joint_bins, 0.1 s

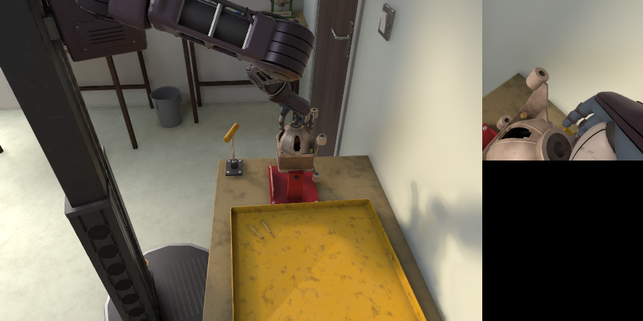R joints 69 32 -114 103 25 -76 118, 474 -109 231, 0 0 -100, 93 -37 0, 46, tips 12 -1 104, 13 80 105, 6 36 63, -8 34 56, -18 33 50. Torso joints 901. Base. Camera 53 -822 767, 26 74 -62, 93 -36 -4

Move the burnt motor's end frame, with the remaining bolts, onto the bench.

127 128 128 127 127 128 128 147 128 128 128 128 128 128 128 128 128 128 128 128 128 128 128 128 128 128 128
